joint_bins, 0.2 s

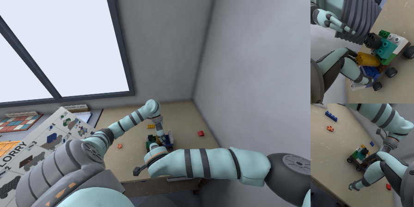R joints 92 -4 -91 98 64 -83 111, 261 230 110, 0 0 -100, 69 73 0, 50, tips 12 -3 104, 12 82 105, 5 36 62. L joints 20 45 -11 98 132 -125 -67, 388 272 68, 23 -20 -95, 68 73 1, 39, tips 13 -4 105, 13 -76 105, 5 -36 57. Torso joints 283. Base. Head 40 35. Camera 105 59 623, 58 52 -63, 64 -77 -5

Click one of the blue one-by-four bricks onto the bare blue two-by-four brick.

128 128 128 128 128 128 128 158 128 128 128 128 128 128 128 128 128 129 129 127 128 129 128 129 77 128 128 128 128 128 128 128 128 128 128 128 128 128 128 128
